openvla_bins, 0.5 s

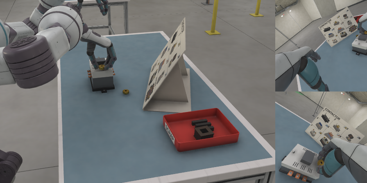R -155 -116 1354, 0 87 49, 99 -6 10, 21, tips 22 36 153, 34 76 155, 9 79 154. L -245 -423 1657, 0 87 49, -99 -7 13, 119, tips 21 14 152, 30 -130 154, 6 -130 154. Base. Camera 676, 0 -87 -49

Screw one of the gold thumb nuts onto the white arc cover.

112 122 136 127 113 119 87 128 120 128 128 138 128 128 136 128 128 128 128 128 128 128 255 128 128 128 128 128 128 128 128 128 128 128 128
